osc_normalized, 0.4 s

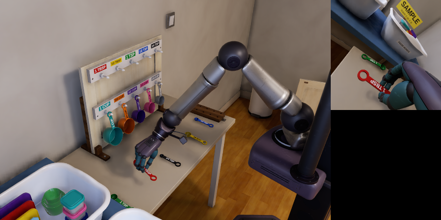R 448 425 85, 12 18 -98, -2 98 18, 10, tips 15 34 124, 23 60 125, 7 58 126, -9 40 59, -21 40 54. Base. Camera -231 987 904, 60 -60 -52, -70 -71 1

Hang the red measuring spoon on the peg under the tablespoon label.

[0.071, -0.020, 0.198, 0.321, 0.072, -0.314, 1.00, 0.000, 0.000, 0.000, 0.000, 0.000, 0.000, 0.000, 0.000, 0.000, -0.006, 0.004, -0.004, 0.000, 0.000, 0.000, 0.000, 0.000, 0.000]
